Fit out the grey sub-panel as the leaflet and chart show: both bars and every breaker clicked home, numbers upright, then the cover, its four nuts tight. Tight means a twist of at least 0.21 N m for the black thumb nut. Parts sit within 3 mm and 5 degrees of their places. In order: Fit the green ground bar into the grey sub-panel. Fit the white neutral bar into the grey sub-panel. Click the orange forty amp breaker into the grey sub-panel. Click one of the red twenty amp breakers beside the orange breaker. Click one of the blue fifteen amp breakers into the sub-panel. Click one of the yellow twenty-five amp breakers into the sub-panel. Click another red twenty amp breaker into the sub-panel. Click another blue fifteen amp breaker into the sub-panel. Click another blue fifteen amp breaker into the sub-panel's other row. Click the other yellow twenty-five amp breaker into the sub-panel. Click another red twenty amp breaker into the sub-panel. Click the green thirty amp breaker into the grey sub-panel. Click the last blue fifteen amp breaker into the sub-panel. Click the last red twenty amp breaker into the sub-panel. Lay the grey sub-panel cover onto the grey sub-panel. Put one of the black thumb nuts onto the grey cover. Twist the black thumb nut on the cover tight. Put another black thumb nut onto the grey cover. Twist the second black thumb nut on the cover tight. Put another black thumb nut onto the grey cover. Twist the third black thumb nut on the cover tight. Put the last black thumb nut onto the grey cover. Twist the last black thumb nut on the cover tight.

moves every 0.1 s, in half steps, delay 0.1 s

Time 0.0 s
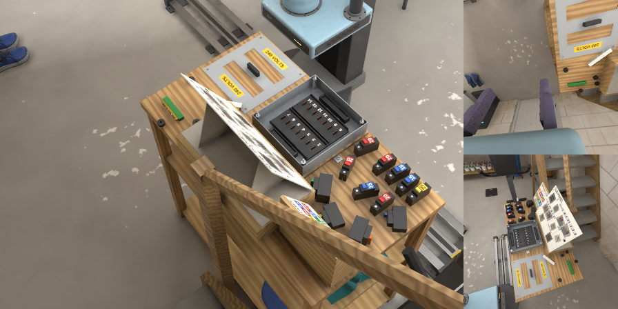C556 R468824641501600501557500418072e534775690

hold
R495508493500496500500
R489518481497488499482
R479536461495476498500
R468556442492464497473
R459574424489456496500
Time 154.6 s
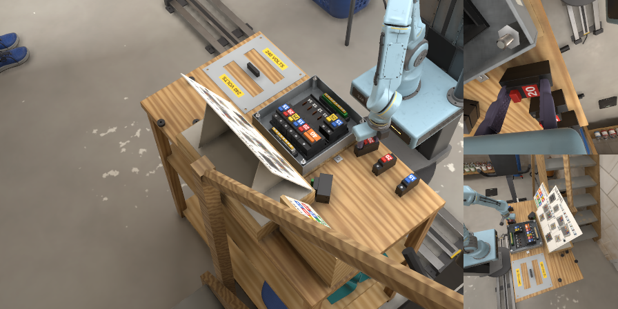C556 R590890516500600500594500535043e603779569

R497468503
R489440509500498500500
R479416518500496500500
R469398529500492500500
R457390536500490500500
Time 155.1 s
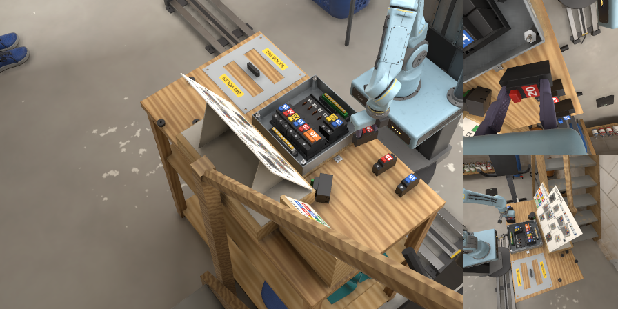C556 R587875518500600500593500537043e610775577

R449392542500488500500
R444404546502486499500
R435436552502484499500
R427478558500484500500
R425524559500484500500
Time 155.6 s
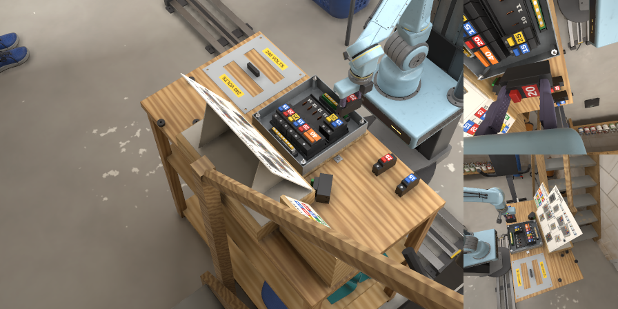C556 R571852531500600500587500548043e622773589

R432556554501486502500
R451576539501490502500
R473582523500494500500
R488580512
R495570504
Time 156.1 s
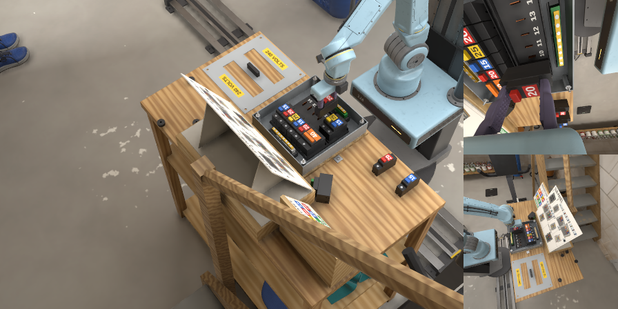C556 R558869542501600500582500557043e612774587

R500548500
R501526497
R502510499
hold
R500500500
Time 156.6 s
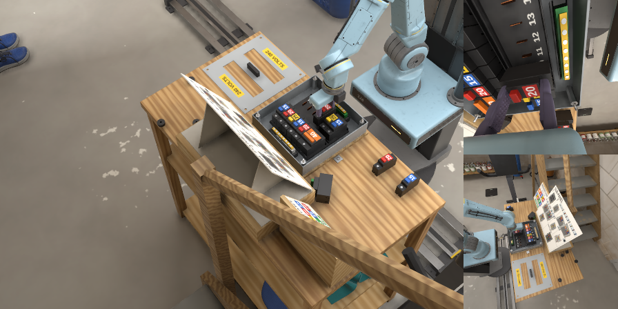C556 R558879542500600500582500557043e605775584

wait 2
R500500500501498502500
R501502497
R505506496
R504510494
R502516495503500501500
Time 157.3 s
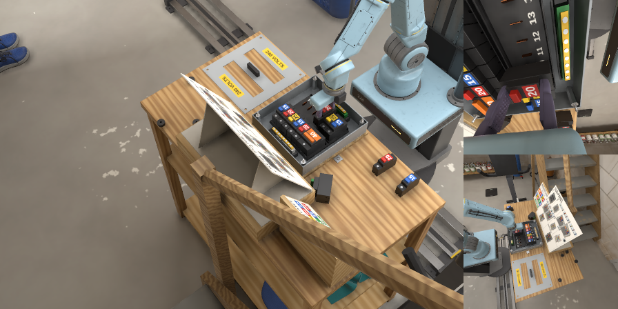C556 R558880542500600500582500557043e605775583

R503520497
R502522499
R500522500
R499518498
R500516500
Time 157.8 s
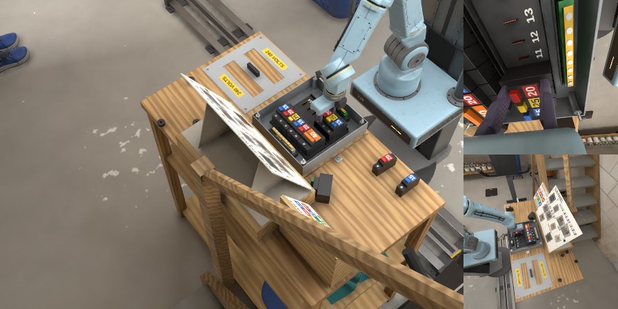C556 R559885541499600501582500557043e602777581

hold
R500514500
R500508500
R500502500
R500498500
R500494500
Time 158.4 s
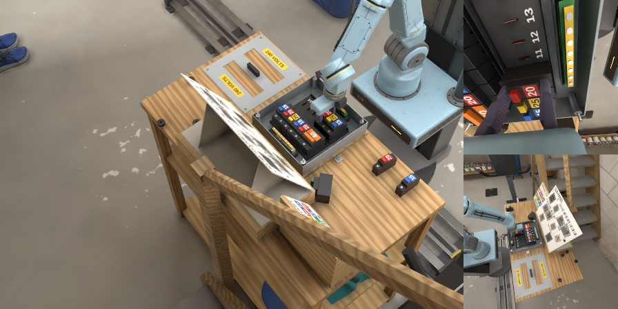C556 R559885541499600501582500557043e602777581

hold
hold
R500494500500500500511
hold
R499496498
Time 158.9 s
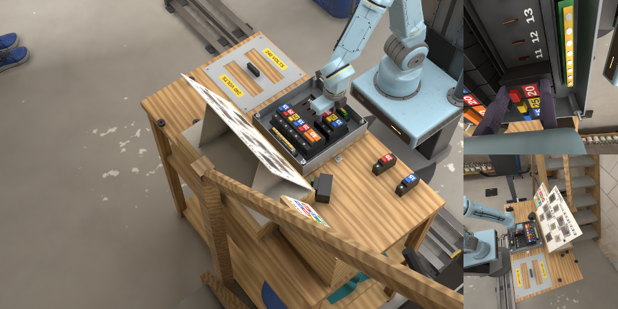C556 R559884541499600500582500557050e602776582

hold
R500498500
R502492499
R502480495500502500500
R502468484500508500500
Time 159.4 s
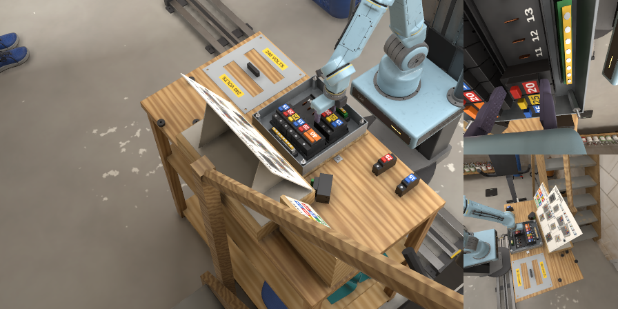C556 R559882541499600501582500557054e603776582

R499464459500518500495
R497470429500530500500
R494484402500540500500
R493500383497548499500
R493512374497554499500
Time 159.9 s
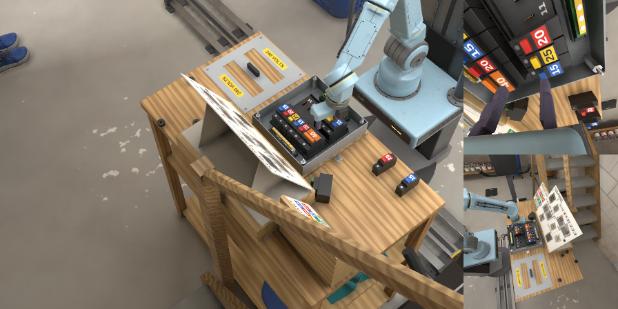C556 R558875523499600501594501534049e601777577

R493522374499554498500
R494528381500550500500
R494532391498546501500
R495526413498538501500
R495518443497526499500
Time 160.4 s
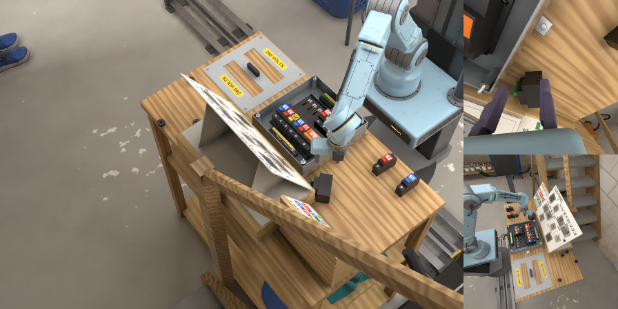C556 R556882490500600501599500487049e590788554

R497510469497514499500
hold
hold
hold
hold
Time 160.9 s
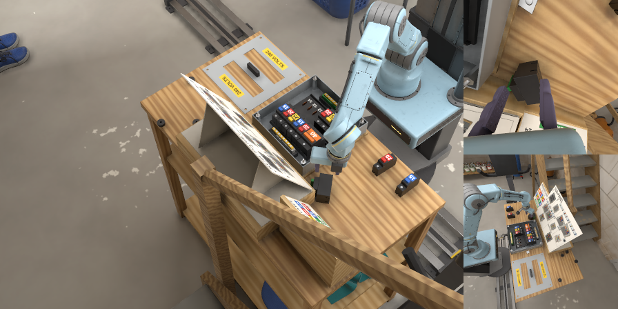C556 R556884485500600500598500478049e589793548

R499506498
R499516498500502500500
R497526499
R498532501
R496528502
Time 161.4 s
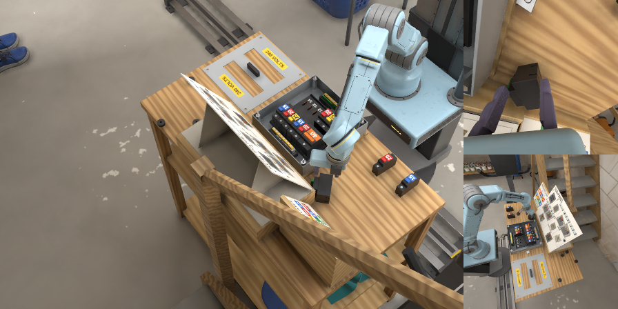C556 R555888484500600500597500477049e588794547

R496522500500502500500
R496514500
R496506500
hold
hold
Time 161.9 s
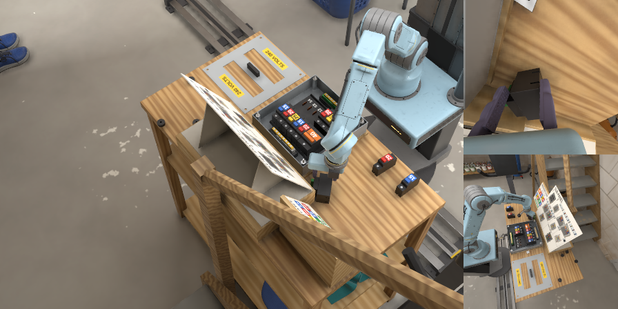C556 R554893484500600500597500476049e586796545

R500500500501500502460
R500500500501500502460
R500500500500500500460
R500500500500500500490
R500500500500500500490
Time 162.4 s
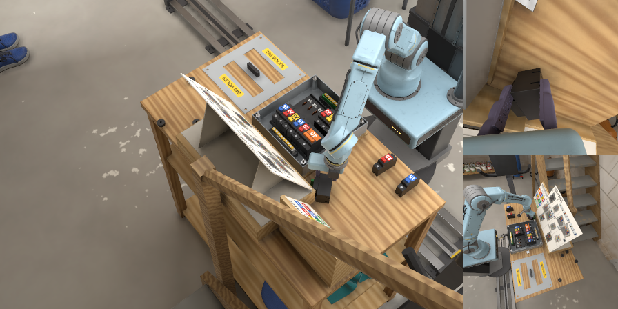C556 R554893484500600500597500476039e586796545

R500500500500500500490
hold
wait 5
R508492494500508500500
R520482485500520500500
R541474465500542500500
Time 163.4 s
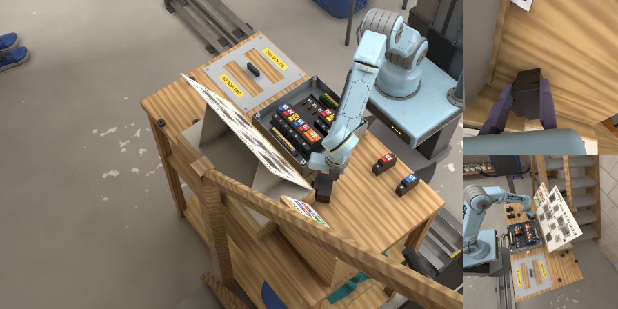C556 R555892484500600500596500472039e587796545

R562474447498564501500
R576484434498578501500
R581498432499586498500
R573512438499578498500
R560522448498564501500
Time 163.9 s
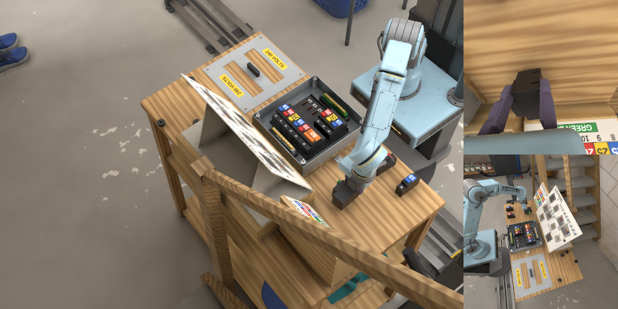C556 R574888468500600500558500418039e599797536

R536522467498542501500
R516514487500518500500
R503506497500506500500
R502502499
hold
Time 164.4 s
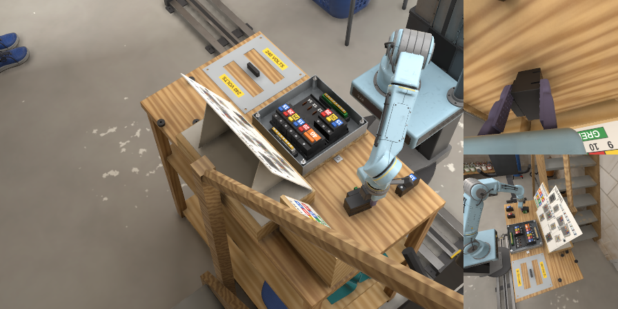C556 R581893462500600500534500406039e605800529

hold
R500500500500500500510
hold
hold
hold
hold
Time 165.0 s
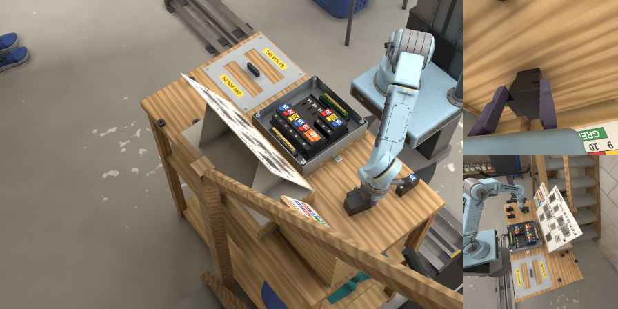C556 R581893462500600500534500406049e606801529

R500498500
R501494497
R501482497500498500500
R501468497497494499503
R499460503493480499500
R495462509488462497500
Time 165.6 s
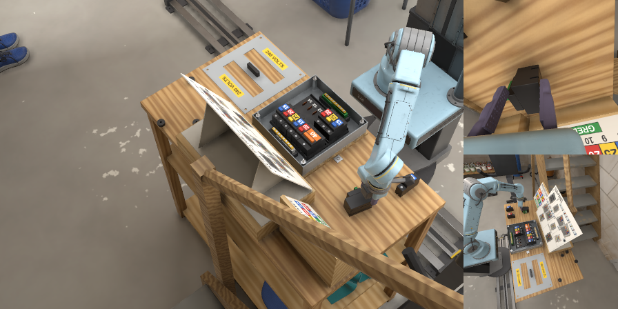C556 R581889461500600499536499407052e606799530

R492476517481442497500
R488490523476426500500
R487500525471418504500
R485504526468416507500
R487504525466416513500
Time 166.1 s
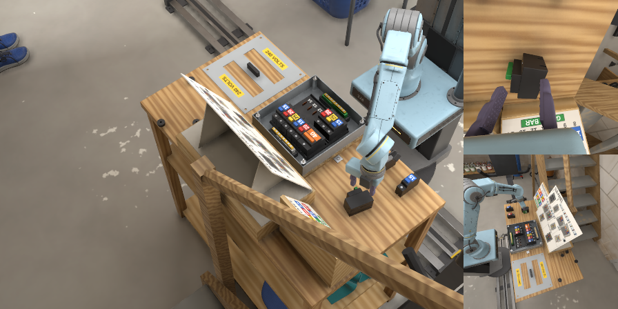C556 R578883466506598482581484443052e598792543

R487502525465422515500
R489504524468428516500
R488504523469434518500
R492502517473446518500
R494502511480464513500
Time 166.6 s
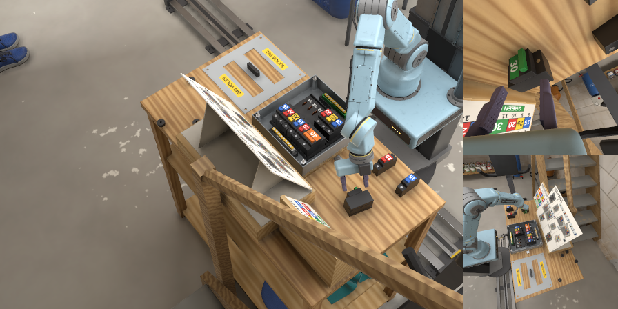C556 R575884472515590459598491516052e582790558

R496502506490480507500
hold
hold
hold
R500500500
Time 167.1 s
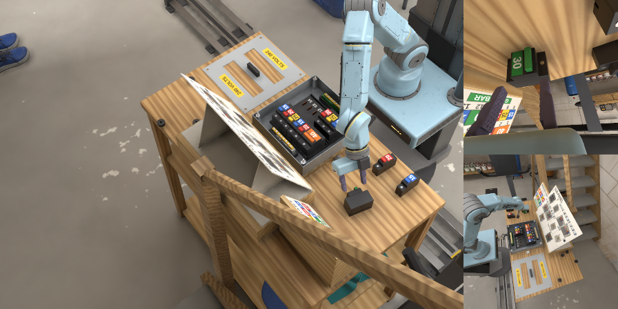C556 R574884474517587454594500534052e577791563

R500506500
R500516500
R502530499498498501500
R503544497
R501548493
R499540492
